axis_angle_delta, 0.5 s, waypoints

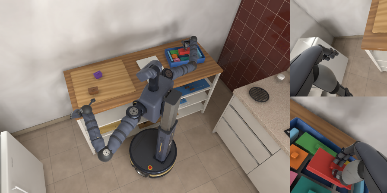R 169 -869 134, 0 0 -100, 71 -70 0, 10, tips 15 36 123, 23 61 125, 7 61 124, -10 42 56, -22 42 51. L 418 413 243, 0 0 -100, -99 -15 0, 96, tips 15 12 123, 21 -106 124, 4 -106 125, -13 -107 122, -28 -104 102. Base. Camera -410 842 1572, 32 -52 -79, -84 -54 1

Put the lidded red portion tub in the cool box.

right position: 0.0 0.3 -4.7; rotation: -0.02 -0.95 0.31 1.2; gripper: 0.0; thumb: 0.3 2.4 -1.0; index: -0.2 -1.3 -0.5; middle: -0.1 -1.2 -0.6; ring: 0.0 0.0 0.0; little: 0.1 -0.1 0.1
left position: 0.0 0.1 0.0
base: 0.0 0.0 0.0
